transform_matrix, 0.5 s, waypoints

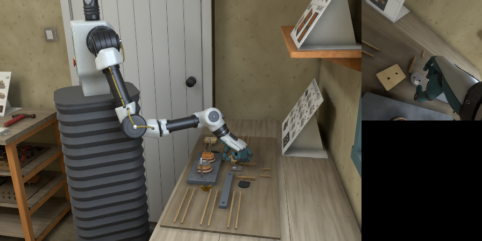R 469 -390 836, -1 1 -100, 80 -60 -1, 29, tips 16 16 107, 16 77 107, 6 44 74, -10 40 66, -21 39 60. Base. Camera -143 -1591 1486, 28 90 -32, 95 -31 -4
matrix: 0.603 0.798 -0.009 0.469 0.798 -0.603 0.007 -0.390 0.000 -0.011 -1.000 0.836; gripper: 0.029; thumb: 0.016 0.016 0.107; index: 0.016 0.077 0.107; middle: 0.006 0.044 0.074; ring: -0.010 0.040 0.066; little: -0.021 0.039 0.060
base: 0.000 0.000 0.000

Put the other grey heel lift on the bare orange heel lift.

matrix: 0.597 0.802 -0.011 0.469 0.802 -0.597 0.005 -0.390 -0.003 -0.011 -1.000 0.808; gripper: 0.028; ring: -0.010 0.040 0.065
